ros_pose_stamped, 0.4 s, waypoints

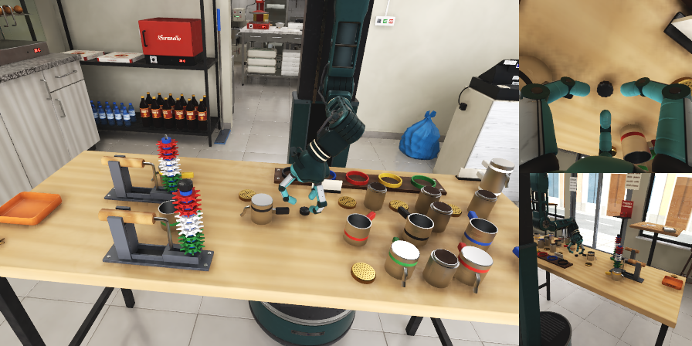R 331 -92 31, 0 0 -100, 7 100 0, 49, tips 0 -33 138, 29 16 138, -28 16 138. Base. Camera 1001 -203 521, -86 -2 -51, -4 100 3
pose: {position: {x: 0.3306, y: -0.0921, z: 0.0311}, orientation: {x: -0.035, y: -0.999, z: 0.000, w: 0.000}}
gripper: {position: 0.0495}
thumb: {thumb_x: 0.0000, thumb_y: -0.0335, thumb_z: 0.1380}
index: {index_x: 0.0285, index_y: 0.0165, index_z: 0.1381}
middle: {middle_x: -0.0283, middle_y: 0.0163, middle_z: 0.1379}
base: {forward: 0.0000, left: 0.0000, turn_left: 0.000}

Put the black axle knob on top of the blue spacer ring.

pose: {position: {x: 0.3308, y: -0.0930, z: 0.0174}, orientation: {x: -0.034, y: -0.999, z: -0.001, w: -0.001}}
gripper: {position: 0.0422}
thumb: {thumb_x: 0.0000, thumb_y: -0.0295, thumb_z: 0.1360}
index: {index_x: 0.0255, index_y: 0.0150, index_z: 0.1366}
middle: {middle_x: -0.0258, middle_y: 0.0148, middle_z: 0.1364}
